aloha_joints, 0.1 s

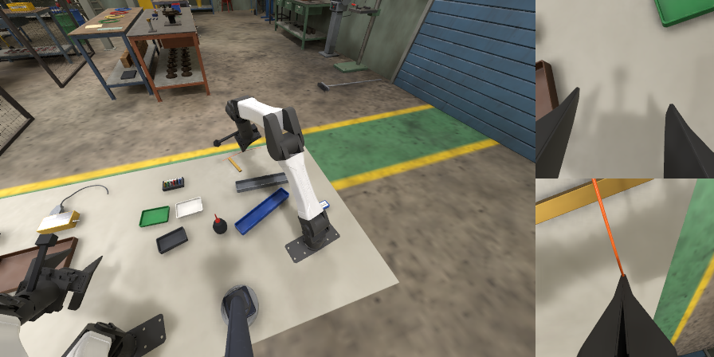R joints 6 42 60 67 105 91, 554 -250 66, 21 -24 -95, 98 8 20, 0. L joints -41 -43 151 41 56 104, 296 330 120, 69 -15 -71, -55 -74 -38, 75. Camera -92 -37 642, 57 -31 -76, -47 -88 0
[-0.709, -0.749, 2.640, 0.713, 0.973, 1.818, 1.00, 0.105, 0.727, 1.048, 1.172, 1.832, 1.593, 0.00]

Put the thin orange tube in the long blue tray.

[-0.709, -0.749, 2.640, 0.713, 0.973, 1.818, 1.00, 0.106, 0.715, 1.067, 1.166, 1.833, 1.594, 0.00]
